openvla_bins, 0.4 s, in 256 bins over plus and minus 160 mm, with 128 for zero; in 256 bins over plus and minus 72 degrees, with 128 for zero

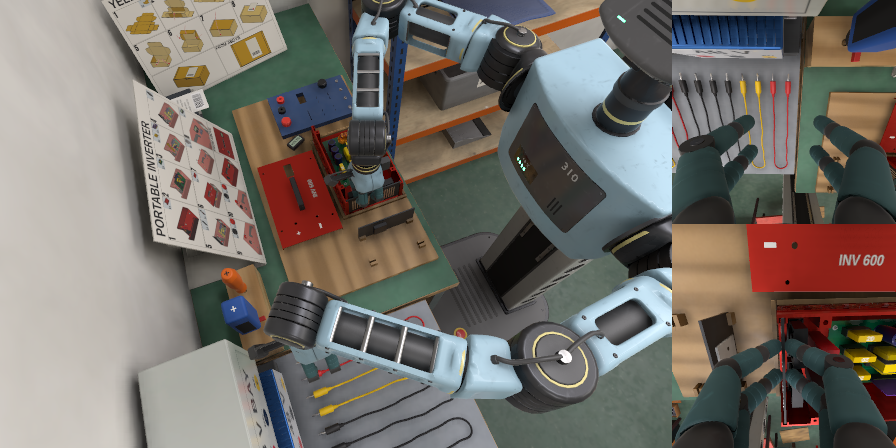R 69 -71 942, 5 41 91, -34 -85 40, 1, tips 19 -9 130, 19 8 131, -19 9 131, -19 -9 131. L -36 211 695, 6 44 90, -35 -83 43, 60, tips 19 38 131, 19 -38 131, -19 -38 131, -19 37 131. Base. Camera 896, -6 -43 -90

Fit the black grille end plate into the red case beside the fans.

128 128 127 128 128 128 46 128 124 128 128 136 128 128 133 128 128 124 128 128 128 128 128 128 128 137 128 128 128 128 128 128 128 128 128 128 128 128 128 128 128
